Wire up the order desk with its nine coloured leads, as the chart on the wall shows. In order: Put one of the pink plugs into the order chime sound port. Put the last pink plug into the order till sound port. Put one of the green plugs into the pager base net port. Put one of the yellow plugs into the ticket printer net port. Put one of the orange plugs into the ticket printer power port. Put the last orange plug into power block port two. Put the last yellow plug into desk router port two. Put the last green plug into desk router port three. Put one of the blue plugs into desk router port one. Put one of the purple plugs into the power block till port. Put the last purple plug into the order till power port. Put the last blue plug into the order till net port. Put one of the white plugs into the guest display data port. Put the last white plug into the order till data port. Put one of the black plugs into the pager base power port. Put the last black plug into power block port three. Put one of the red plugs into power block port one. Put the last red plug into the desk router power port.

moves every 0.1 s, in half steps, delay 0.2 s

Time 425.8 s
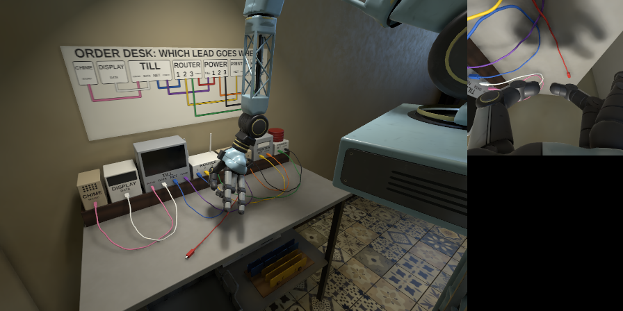C524 R478607415452585478552507415016t500479658i530625657m500519660r470624658e526434422

R466510439494464490500
R464512433495464493500
R459516426497464494500
R456522420499466495500
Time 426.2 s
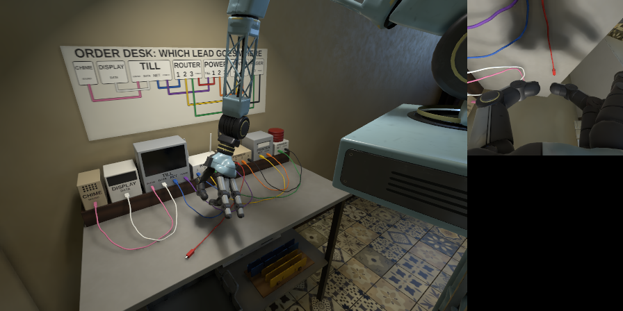C524 R472610403467587463573499431016t500479658i530625657m500519660r470624658e515437414

R460534422498478496500
R465540432
R479542456500498500500
R490538478
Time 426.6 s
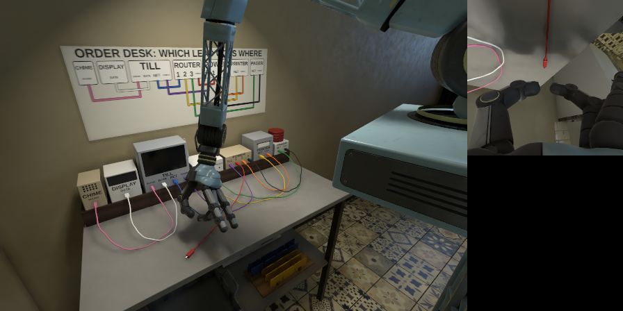C524 R463615386480587456586494449016t500479658i530625657m500519660r470624658e502442402

R498524492
hold
hold
R500498500
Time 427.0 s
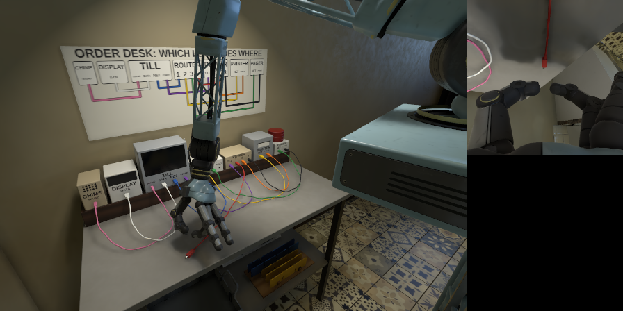C524 R460622380481587455587494451016t500479658i530625657m500519660r470624658e497449401

R498502499
R500514500500502500500
R502528501
R502540501500502500500
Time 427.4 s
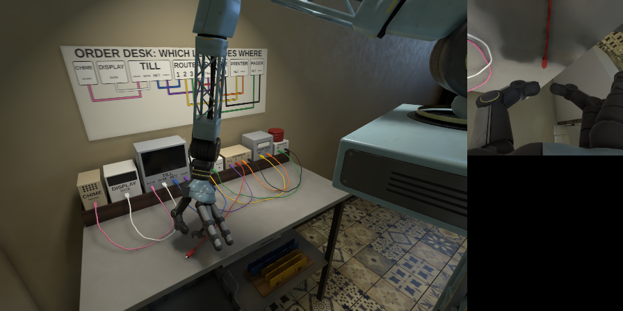C524 R460622380480587455587494450016t500479658i530625657m500519660r470624658e497449401

R500542500500502500500
R502544501500502500500
R501542503
R502538501500502500500
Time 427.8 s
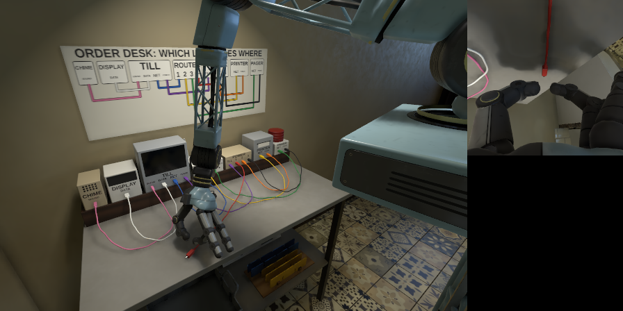C524 R460630380480587455586494449016t500479658i530625657m500519660r470624658e496456404

R500530500
R500520500
R500514500
hold
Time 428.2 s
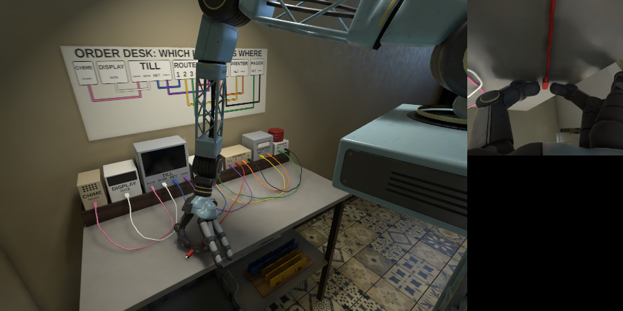C524 R460638380479587456585494448016t500479658i530625657m500519660r470624658e495464407

hold
hold
R503498499t500503501m500496500r500501499
R503496499t500504501m500495500
Rt500504500m500495500
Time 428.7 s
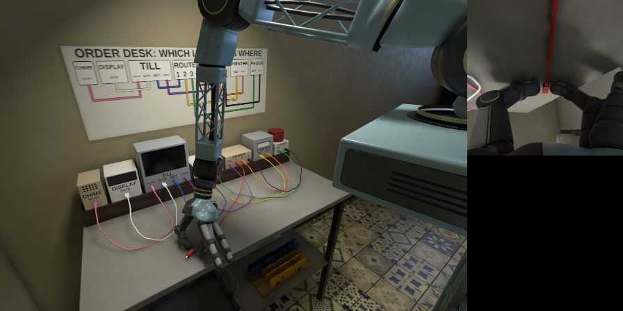C524 R460640380479587456585494448016t500479657i530625657m500519660r470624658e495466408

Rt500504500m500495500
Rt500499499m500499499
Rt500505496i500496503m500490494r500499500
Rt500512492i500493506m500480487r500496503
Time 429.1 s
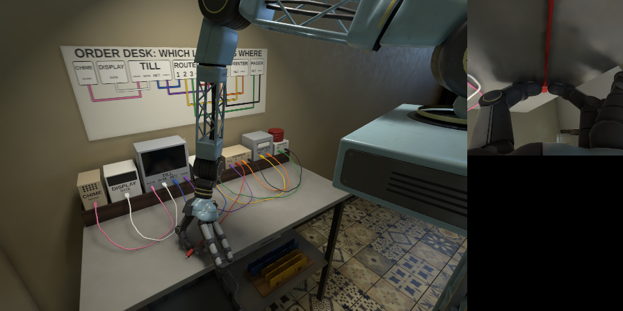C524 R461639380479587456585494448008t500483658i530625657m500514661r470623659e495465408

Rt500517489i500493506m500474482r500493505
Ri500492506m500476484r500494505
Rt500517490i500492506m500475483r500496503
Ri500492506r500498501
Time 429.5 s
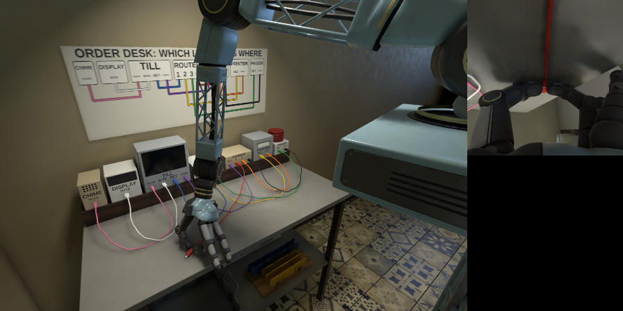C524 R461639380479587456585494448005t500483657i530619662m500512659r470615665e495465408

Ri500492505m500474483r500498501
Ri500492505
Ri500492505r500502499
Ri500492505m500474482
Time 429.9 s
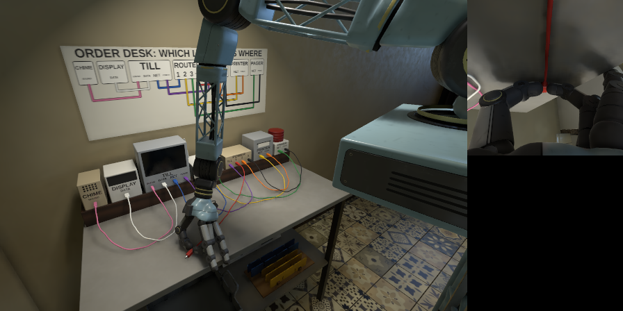C524 R461639380479587456585494448005t500484657i530612667m500512659r470606671e495465408

hold
hold
Ri500492505
hold
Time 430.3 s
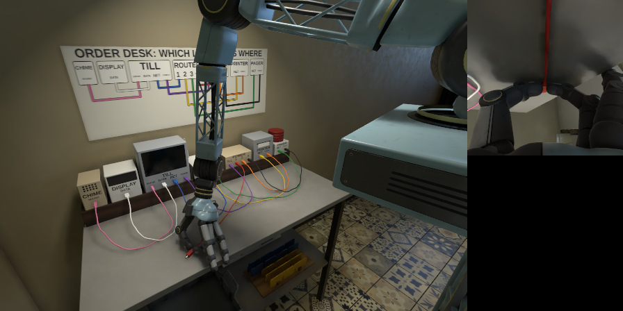C524 R461639380480587456585493448005t500484657i530610668m500512660r470607671e495465407

hold
R497500501i500514490r500506495
Ri500515488
Ri500515488r500506495
Ri500511490r500507495
Ri500504496r500507495
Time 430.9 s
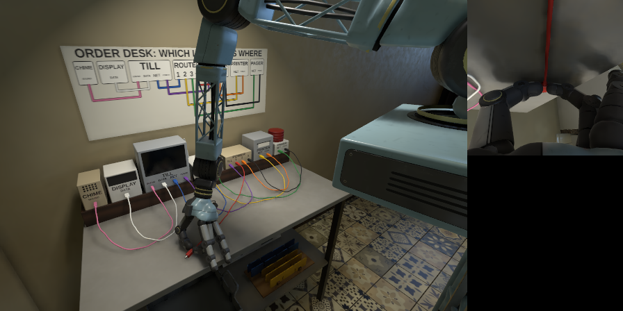C524 R461639380480587456585494448005t500484657i530621660m500512660r470608670e495465407

Ri500501500
Rr500506495
hold
hold
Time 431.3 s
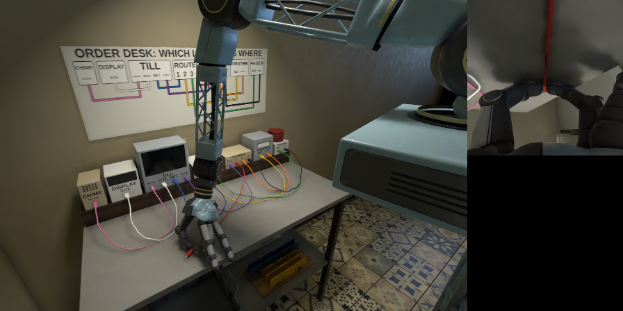C524 R461639380479587456585494448005t500484657i530627655m500512660r470611668e495465408

R502476501
R503448506500502500500
R509422517500508500500e530426501
R515414530500516500500e543418509
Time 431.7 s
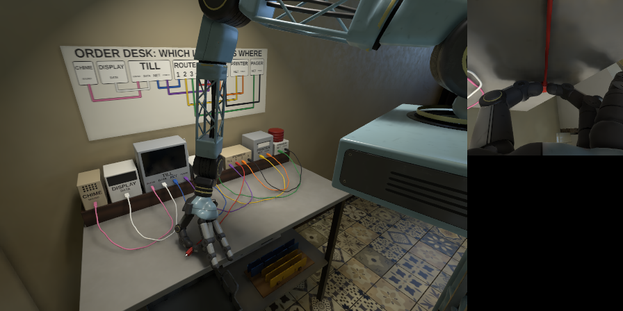C524 R461636380479587456585494448005t500484657i530625656m500512660r470611668e495464407

R522424542500526500500
R524440546500532500500
R526456547500536500500
R526466547500536500500
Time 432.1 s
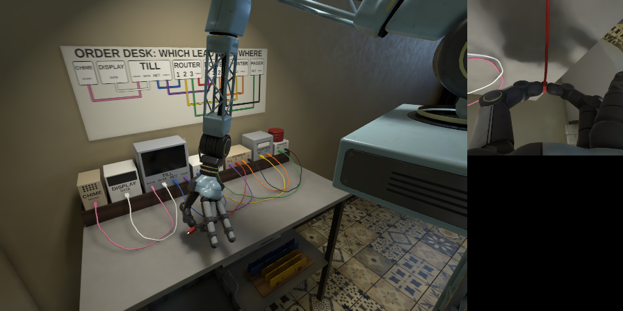C524 R464620387473587460576494436005t500484657i530625656m500512660r470611668e504447409

R524474546502536501500
R523478545502536501500
R525482544500536500500
R524486543499536502500
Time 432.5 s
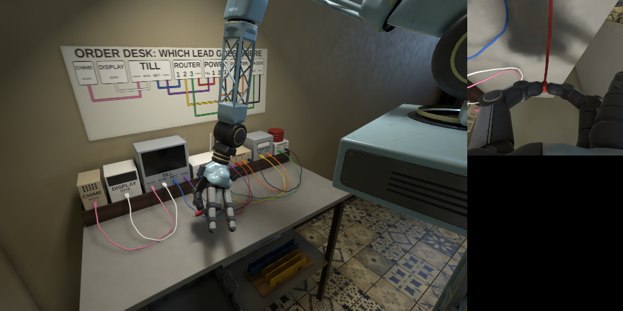C524 R469613397463588469557495418005t500484657i530625656m500512660r470611668e516439417

R524490543502538501500
R523492541502538501500
R521492540502536501500
R522494542500536500500
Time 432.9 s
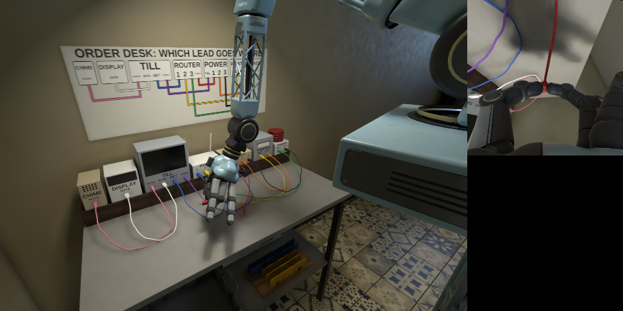C524 R474610407456588481532495405005t500484657i530625656m500512660r470610668e521435419

R522496542501536498500
R523496541503536499500
R521496540503538499500
R520498541503538499500
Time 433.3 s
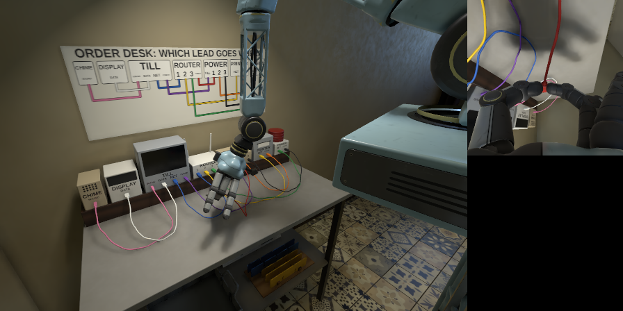C524 R479609416453588493506495400005t500484657i530625656m500512660r470610668e520433417

R520500541502536501500
R520500541502536501500
R517500542501538498500
R516500544501536498500
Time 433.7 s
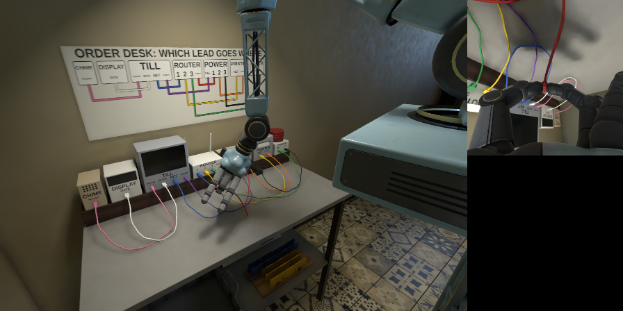C524 R483608425452588507478496402005t500484657i530625656m500512660r470610668e518432414

R517502547503536499500
R517502547503538499500
R516502548501538498500
R514504552501536498500
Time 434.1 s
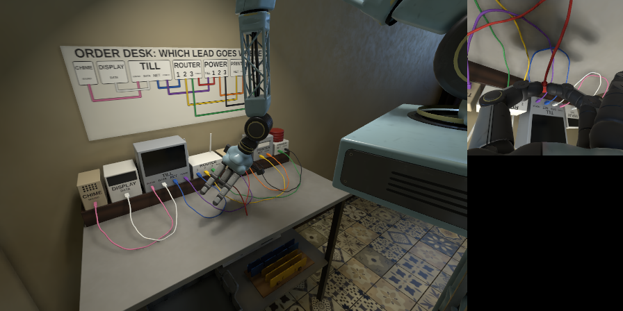C524 R487609435456588520453497412005t500484657i530625656m500512660r470610668e516433412

R513506558501536498500e489510499
R511508562501538498500e488512498
R509512569503538499500e483518497
R506520575501534498500
